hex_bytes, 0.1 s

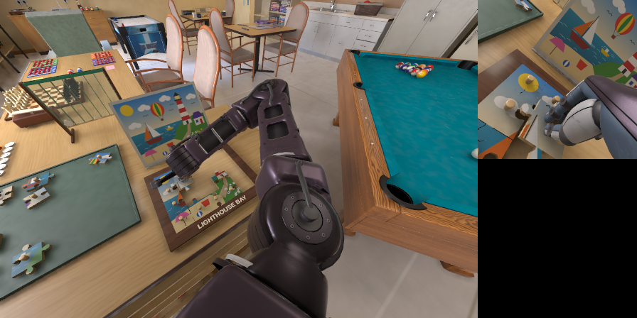R -199 455 321, -4 100 0, -54 -2 84, 3, tips 12 29 105, 20 42 106, 5 49 105, -8 34 51, -18 34 46. Base. Head -60 48. Camera 510, 0 74 67, 100 0 0

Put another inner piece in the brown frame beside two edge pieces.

7FF7FC820800800800FFF800800800800800800800800800800800800800800800800800800800800
